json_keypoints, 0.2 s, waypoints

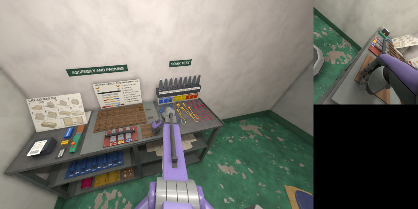R 470 -280 834, 0 0 -100, 46 89 0, 10, tips 15 35 122, 24 61 123, 6 57 123, -8 29 69, -17 31 61. Base. Camera 20 113 1618, 59 -52 -62, -66 -75 0
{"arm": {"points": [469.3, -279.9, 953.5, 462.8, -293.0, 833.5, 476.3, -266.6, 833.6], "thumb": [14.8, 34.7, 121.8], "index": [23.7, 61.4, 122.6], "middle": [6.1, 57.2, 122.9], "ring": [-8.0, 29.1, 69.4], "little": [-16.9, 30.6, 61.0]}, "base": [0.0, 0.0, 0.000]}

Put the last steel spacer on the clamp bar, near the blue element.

{"arm": {"points": [469.9, -278.9, 963.8, 465.5, -287.7, 843.8, 474.7, -270.0, 843.8], "thumb": [15.3, 41.6, 119.3], "index": [23.0, 58.6, 121.7], "middle": [6.0, 53.6, 121.5], "ring": [-8.1, 28.9, 66.6], "little": [-16.0, 30.7, 60.0]}, "base": [0.0, -0.1, 0.000]}
